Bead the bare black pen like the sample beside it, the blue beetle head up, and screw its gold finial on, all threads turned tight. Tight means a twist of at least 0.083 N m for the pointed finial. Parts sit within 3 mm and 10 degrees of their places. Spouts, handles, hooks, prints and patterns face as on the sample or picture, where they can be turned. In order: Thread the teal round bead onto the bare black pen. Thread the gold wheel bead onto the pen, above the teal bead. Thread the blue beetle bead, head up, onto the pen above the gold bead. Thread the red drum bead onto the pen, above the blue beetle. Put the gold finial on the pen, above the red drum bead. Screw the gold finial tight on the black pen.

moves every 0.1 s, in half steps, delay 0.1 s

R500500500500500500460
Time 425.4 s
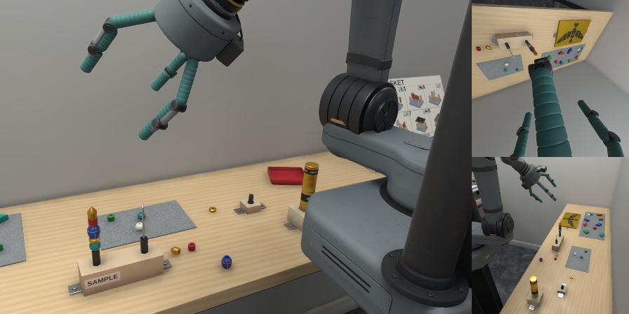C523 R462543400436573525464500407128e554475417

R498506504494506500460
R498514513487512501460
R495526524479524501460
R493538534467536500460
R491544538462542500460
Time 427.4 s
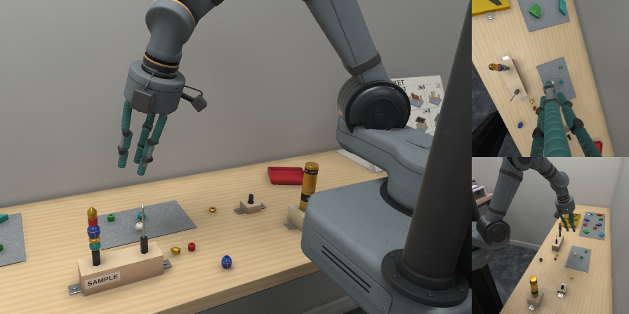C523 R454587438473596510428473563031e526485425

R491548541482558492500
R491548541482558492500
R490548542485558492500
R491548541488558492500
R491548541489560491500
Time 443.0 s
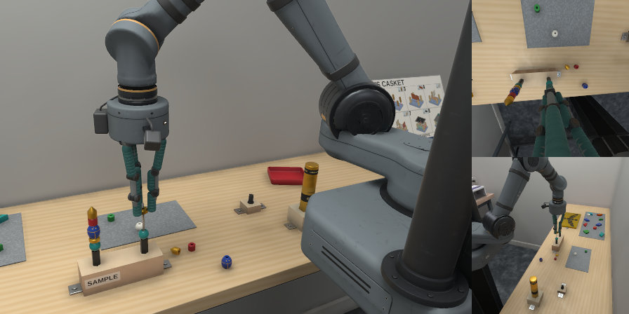C523 R463599415500600500537500593017e510489415

R500540500
R500530500
R499520501
R500510500
hold
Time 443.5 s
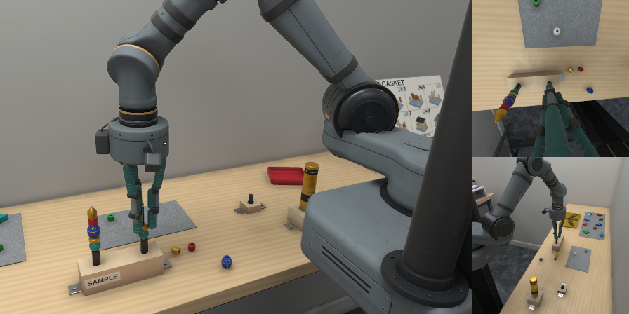C523 R463607415500600500537500593017e507494416

hold
R500500500500500500511
hold
hold
hold
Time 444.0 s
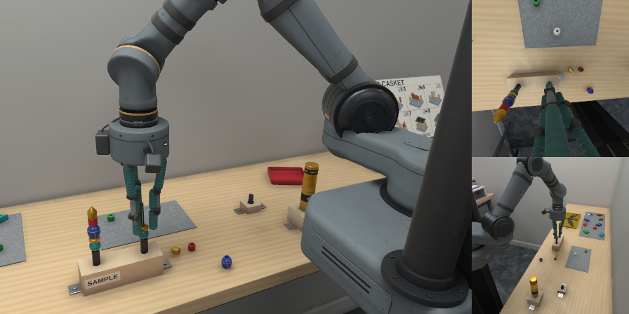C523 R463607415500600500537500593026e507494416

R500496500
R500482500
R500460500
R500436500
R508426500500502500500
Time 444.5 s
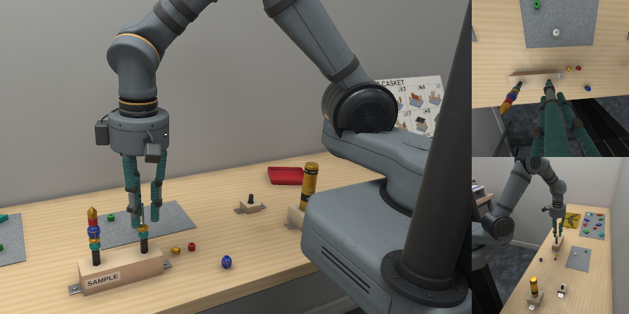C523 R463601415500600500537500593028e509492416

R532444506500504500500
R558476509499506499505
R573516511500508497500
R579546512501508499500
R579558512500506500500
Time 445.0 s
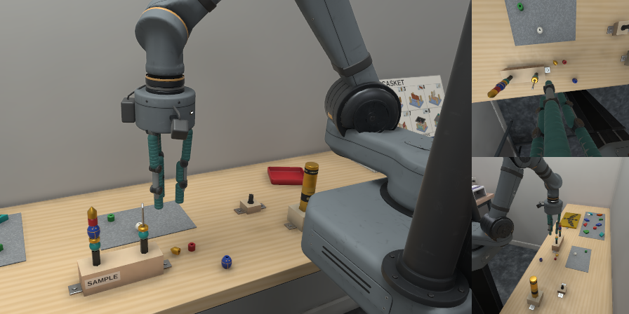C523 R476594417500600500542500591033e521484417

R579558512499506499500
R577558513499508499500
R574560513500508500500
R570562511501506499500
R558558509501504499500e495524507
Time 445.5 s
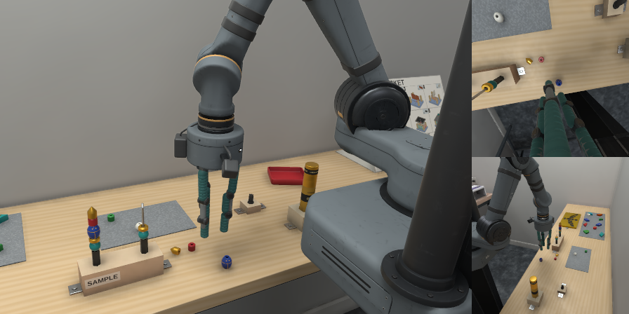C523 R497611420499600500548500588033e526485420

R535546506499504499500e498528510
R520532504e500526508
R508516500500502500500e497510500
Re501502499
R499500499
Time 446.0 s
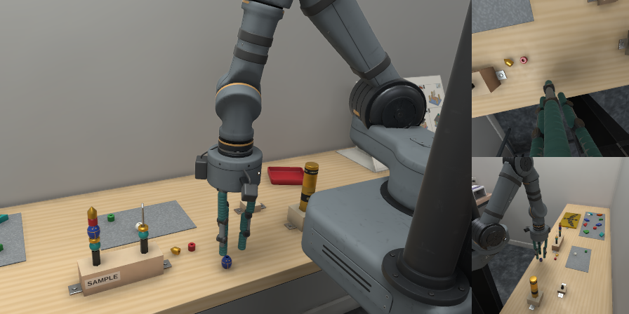C523 R504620421500600500550500587033e524491421

hold
hold
hold
R499506499
R499512499
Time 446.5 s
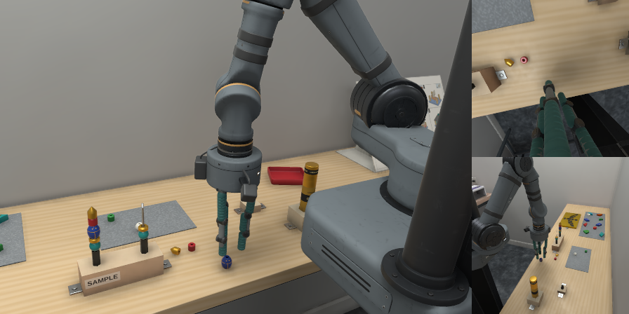C523 R504620421500600500550500587033e524491422

R497522497
R497528497
R499530499
R499530499
R499524499
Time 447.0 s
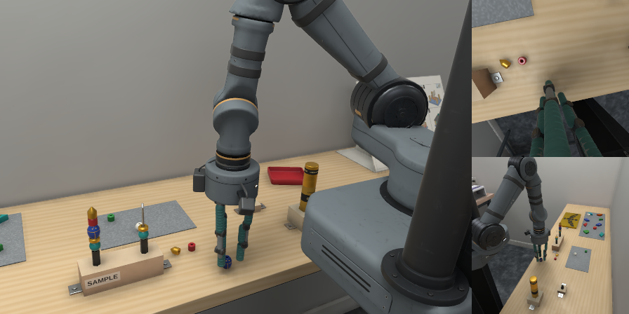C523 R503627420500600500550500587033e519496421

R500516500500500500482e501516501
R500508500
R500504500
hold
hold
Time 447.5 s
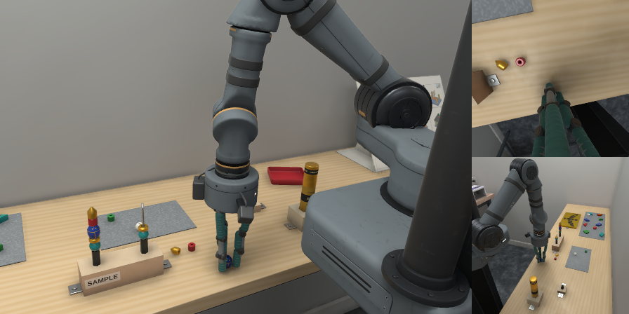C523 R503630420500600500550500587020e518499421

hold
hold
R500484500500498500500
R497462500500496500500
R486436497500492500500
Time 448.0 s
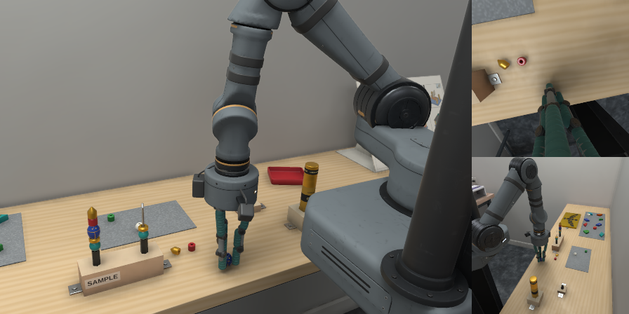C523 R503628420500600500549500587019e519498421

R470420495500490500500
R452416492499488499500
R441418492499486499500
R434422490500486500500
R430424489500488500500
